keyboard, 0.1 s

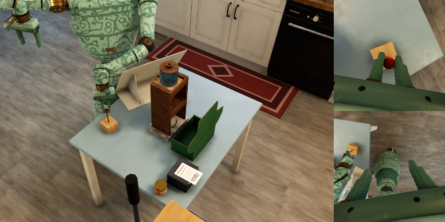R -609 862 1265, 0 100 2, -97 -1 24, 72. L -309 1256 1222, 7 93 -36, -98 -1 -22, 20. Base. Camera 1402, 1 72 70, 100 -1 0

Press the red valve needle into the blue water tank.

L> a1 r11 x20
